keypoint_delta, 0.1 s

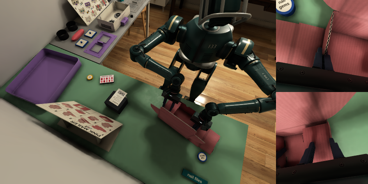R 159 847 332, -19 88 -44, -80 12 59, 41. L 322 919 203, -26 91 -32, -77 1 64, 2. Base. Camera 1720, -3 88 47, 100 4 0

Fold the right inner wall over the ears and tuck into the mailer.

R493502501514496494506502497 L499502498504500497497500503 B500500500
